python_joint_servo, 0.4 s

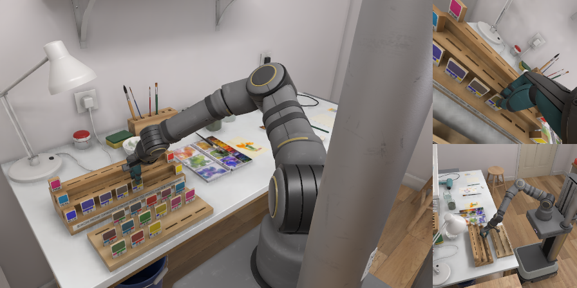R joints 42 66 59 100 -116 39 83, 592 27 75, 4 2 -100, 99 -9 4, 0, tips 12 33 105, 17 44 106, 3 46 105. Torso joints 563. Base. Camera -129 366 634, 64 -59 -49, -67 -75 2
arm.servo_j([0.740, 1.154, 1.022, 1.737, -2.019, 0.674, 1.450])
arm.gripper.move(0.000)
arm.move_thumb(0.012, 0.033, 0.105)
arm.move_index(0.017, 0.044, 0.106)
arm.move_middle(0.003, 0.046, 0.105)
torso.move(0.563)
base.move(0.000, 0.000, 0.000)

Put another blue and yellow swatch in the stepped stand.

arm.servo_j([0.738, 1.159, 1.018, 1.735, -2.026, 0.673, 1.454])
arm.move_thumb(0.013, 0.038, 0.104)
arm.move_index(0.017, 0.041, 0.105)
arm.move_middle(0.003, 0.045, 0.105)
base.move(0.000, 0.000, -0.001)
